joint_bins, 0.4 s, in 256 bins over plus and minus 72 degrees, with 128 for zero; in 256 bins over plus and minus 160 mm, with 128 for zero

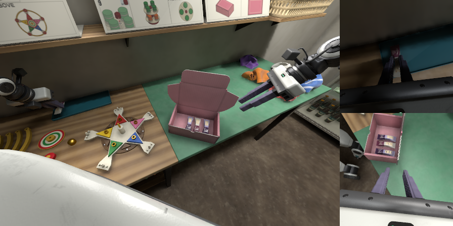R joints 97 37 -98 64 -54 78 -68, 574 -163 941, -4 51 -86, 100 4 -3, 40. L joints 94 107 -104 92 74 -52 30, 361 722 850, 40 32 -86, 62 -78 0, 16. Torso joints 313. Base. Head 18 49. Camera 145 25 1280, 63 21 -75, 32 -95 0

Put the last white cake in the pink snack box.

127 128 128 128 128 127 128 80 131 143 128 163 117 121 135 32 133 128 128 128 128 128
